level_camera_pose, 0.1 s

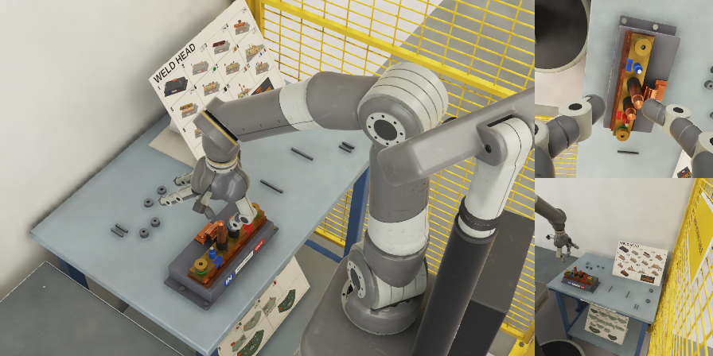R -91 1188 930, -5 100 3, -88 -6 47, 35, tips 0 -30 176, 30 122 159, 0 28 178, -30 123 159. Camera 1446, 0 75 66, 100 0 0
R477797482495600503412494547035t500500500i500500500m500500500r500500500

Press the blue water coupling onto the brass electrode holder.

R483795479499600500412499547036t500499499i500503497m500501499r500502499
